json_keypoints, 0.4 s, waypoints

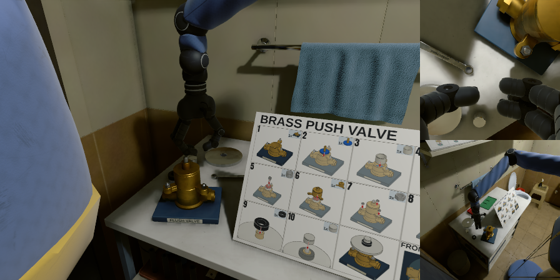R 729 37 906, -2 0 -100, -70 71 1, 22, tips 0 -24 158, 15 20 160, -15 20 160. Camera 70 -281 1276, 84 36 -42, 37 -93 -4
{"arm": {"points": [730.8, 36.5, 1025.9, 743.2, 21.8, 905.6, 713.8, 51.7, 906.2], "thumb": [0.0, -24.3, 158.5], "index": [15.2, 20.3, 160.2], "middle": [-15.2, 20.1, 160.1]}}

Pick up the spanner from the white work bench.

{"arm": {"points": [732.2, 5.1, 1025.9, 746.5, -5.6, 905.7, 714.7, 16.6, 906.2], "thumb": [0.0, -21.1, 158.7], "index": [15.2, 20.1, 160.2], "middle": [-15.2, 19.9, 160.2]}}
